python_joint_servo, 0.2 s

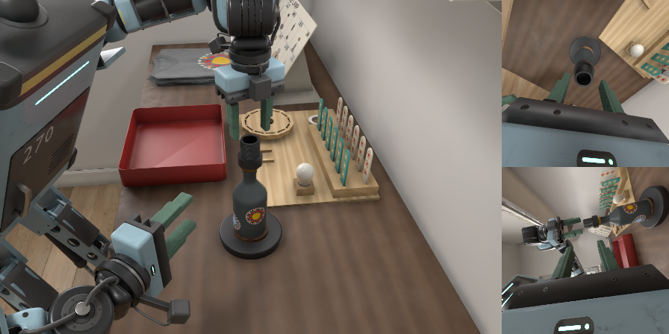R joints 85 78 -76 123 4 30 -22, 440 -177 255, 28 96 -1, 0 -1 -100, 44. L joints 133 17 -89 90 105 -95 -156, 495 37 283, 0 -1 -100, 75 66 -1, 54. Torso joints 398. Base. Camera 633 -608 695, -16 78 -61, 98 20 -1
right.servo_j([1.489, 1.361, -1.331, 2.148, 0.068, 0.518, -0.387])
right.gripper.move(0.044)
left.servo_j([2.315, 0.303, -1.561, 1.567, 1.831, -1.654, -2.719])
left.gripper.move(0.054)
torso.move(0.398)
base.move(0.000, 0.000, 0.000)

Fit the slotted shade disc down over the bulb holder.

right.servo_j([1.490, 1.361, -1.331, 2.149, 0.068, 0.517, -0.387])
left.servo_j([2.330, 0.384, -1.551, 1.617, 1.849, -1.687, -2.648])
